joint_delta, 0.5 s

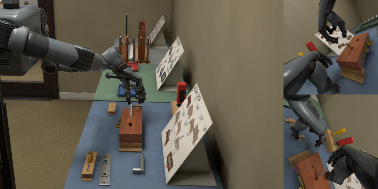R joints 75 -2 -90 69 37 -83 68, 540 175 165, 6 -42 -90, 94 33 -9, 24, tips 17 26 124, 25 67 125, 6 67 125, -13 40 67. L joints 0 28 4 95 73 -59 -47, 547 293 89, 17 -31 -93, -76 56 -33, 64, tips 17 -6 124, 27 -87 125, 6 -87 124, -13 -40 67. Torso joints 798. Base. Camera 586 -1481 826, 0 93 -37, 100 1 3

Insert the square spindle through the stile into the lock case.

R503487490481522504515499t500499500i500500499m500500500r500500501 L500500500499501500499501t500500500i500500500m500500500r500500500 B500500500
